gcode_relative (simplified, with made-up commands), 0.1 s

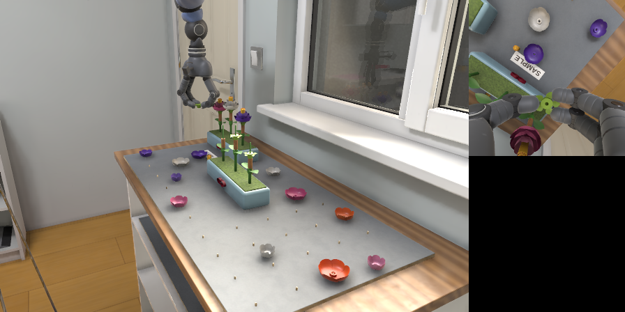R 762 261 173, 0 1 -100, -54 84 0, 16, tips 0 -22 158, 15 16 160, -15 16 160. Base. Camera 261 -943 469, 44 83 -35, 88 -47 0

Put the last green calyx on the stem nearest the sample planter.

G91 G1 X-1.5 Y-11.7 Z13.0 A0.0 B0.2 C3.9 S1.0
